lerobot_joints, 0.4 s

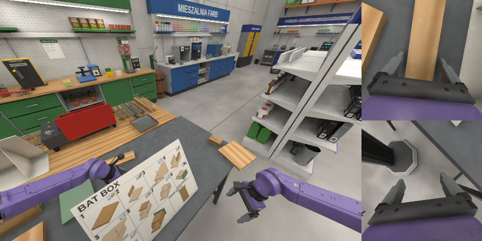R joints 114 84 45 130 80 69 -78, 353 -238 57, -5 39 -92, 99 13 0, 90. L joints 88 76 68 109 77 48 -30, 502 300 21, 31 -33 -89, -73 -68 0, 87. Torso joints 798. Base. Head 0 35. Camera 139 1 671, 82 0 -58, 0 -100 0
{"right_j1.pos": 113.9, "right_j2.pos": 83.8, "right_j3.pos": 45.2, "right_j4.pos": 130.0, "right_j5.pos": 79.8, "right_j6.pos": 69.2, "right_j7.pos": -78.1, "right_grip.pos": 96, "left_j1.pos": 88.0, "left_j2.pos": 75.7, "left_j3.pos": 67.9, "left_j4.pos": 108.5, "left_j5.pos": 77.4, "left_j6.pos": 47.7, "left_j7.pos": -29.9, "left_grip.pos": 93, "t1.pos": 798.2, "forward.pos": 0.0, "left.pos": 0.0, "turn_left.pos": 0.0, "pan.pos": 0.2, "tilt.pos": 35.3}

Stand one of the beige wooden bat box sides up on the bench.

{"right_j1.pos": 113.9, "right_j2.pos": 83.9, "right_j3.pos": 45.2, "right_j4.pos": 130.1, "right_j5.pos": 79.8, "right_j6.pos": 69.2, "right_j7.pos": -78.1, "right_grip.pos": 96, "left_j1.pos": 87.9, "left_j2.pos": 75.8, "left_j3.pos": 67.8, "left_j4.pos": 108.6, "left_j5.pos": 77.3, "left_j6.pos": 47.5, "left_j7.pos": -29.9, "left_grip.pos": 50, "t1.pos": 798.2, "forward.pos": 0.0, "left.pos": 0.0, "turn_left.pos": 0.0, "pan.pos": 0.2, "tilt.pos": 35.3}
